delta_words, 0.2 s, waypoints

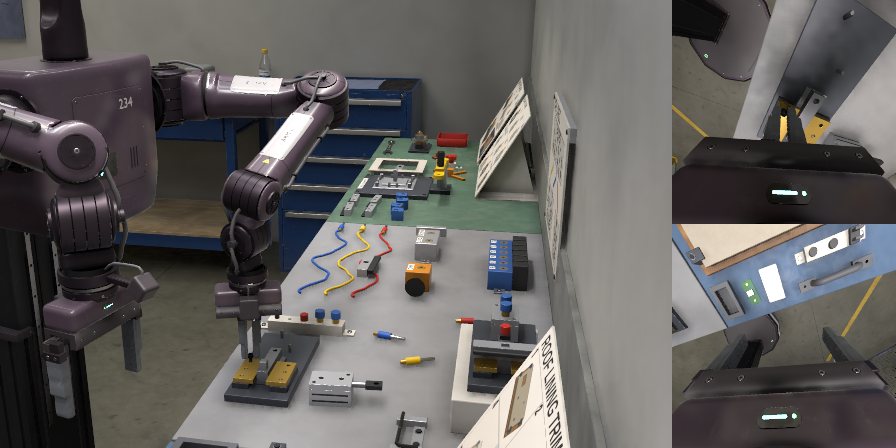R -289 483 864, 0 100 0, -43 0 -90, 110. L -152 638 1254, 0 100 0, 99 0 14, 9. Base. Camera 694, 0 31 95, 100 1 0

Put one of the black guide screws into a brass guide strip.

R away 1 tipaway 0 L down 6 near 2 tipaway 0 close 9 B500500500
